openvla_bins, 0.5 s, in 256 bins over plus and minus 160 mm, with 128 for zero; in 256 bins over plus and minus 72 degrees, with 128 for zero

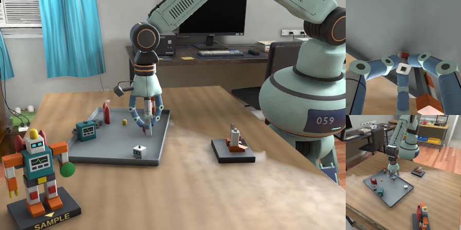R -77 24 1026, 0 94 35, -16 -34 93, 16, tips 0 -14 146, 14 8 146, -16 9 146. Base. Camera 423, 1 -94 -35

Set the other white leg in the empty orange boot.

145 110 114 128 114 122 3 128 128 128 128 128 128 128 128 128 128 128 128
